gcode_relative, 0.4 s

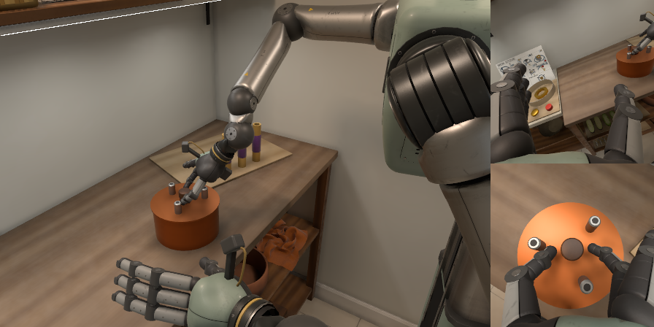R 598 -59 133, 61 15 -78, 34 -94 8, 47, tips 0 -33 145, 23 101 131, 0 32 147, -23 101 131. L 391 379 307, 91 -38 -16, -41 -82 -39, 126, tips 0 76 145, 23 -74 147, 0 -74 147, -23 -74 147. Base. Camera 151 740 722, 29 -83 -48, -94 -33 1

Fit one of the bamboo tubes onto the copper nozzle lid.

T1 G91 G1 X-0.5 Y-0.6 Z1.9 A0.0 B0.0 C0.0 S45.1
T1 M100 (index) 0.0 0.9 -1.0
T1 M100 (middle) 0.0 -1.9 -0.1
T1 M100 (ring) 0.0 1.9 -2.0
